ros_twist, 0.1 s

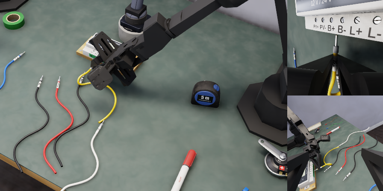R 308 -250 242, 15 95 -28, 92 -24 -32, 66. L 197 -12 27, -2 -71 -70, 2 70 -71, 4. Camera 925 542 948, -58 -32 -75, -51 86 3

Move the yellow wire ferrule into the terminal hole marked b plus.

right_twist: {linear: {x: 0.000, y: 0.000, z: 0.000}, angular: {x: 0.00, y: 0.00, z: 0.00}}
right_gripper: {position: 0.066}
left_twist: {linear: {x: -0.006, y: -0.002, z: 0.000}, angular: {x: -0.01, y: 0.02, z: -0.02}}
left_gripper: {position: 0.000}
